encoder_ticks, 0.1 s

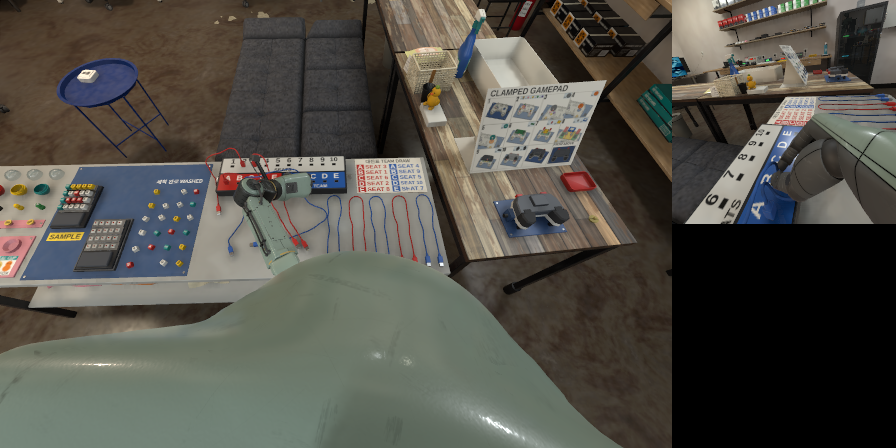R joints -43 20 72 -53 -81 137, 654 276 70, 66 17 -73, 25 -97 0, 0, tips 22 44 149, 22 67 150, 8 53 82, -13 49 73. Torso joints 630. Base. Camera 90 14 861, 46 11 -88, 23 -97 0
1560,2278,2872,1446,1131,3601,0,22,44,149,22,67,150,8,53,82,-13,49,73,630,0,0,2048

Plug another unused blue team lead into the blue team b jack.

1560,2280,2871,1449,1127,3596,7,19,36,149,20,77,150,8,53,89,-13,48,79,629,0,0,2048
